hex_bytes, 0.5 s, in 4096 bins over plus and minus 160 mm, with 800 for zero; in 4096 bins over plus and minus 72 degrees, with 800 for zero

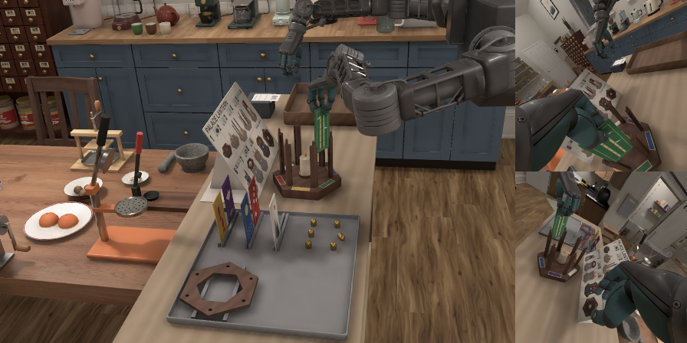R 77 692 1991, 0 100 0, -59 0 -81, 28, tips 15 26 124, 24 68 125, 6 69 125, -10 41 66. L 152 703 1642, -4 100 4, 61 6 -79, 0, tips 15 -38 124, 21 -52 126, 4 -51 124, -12 -48 122. Base. Camera 988, -4 48 88, 100 7 0

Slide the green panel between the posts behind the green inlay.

800800800800800800B7B8008008008008008008008008008008008007FB848CB9800800800FFF800800800800800800800800800800800800800800800
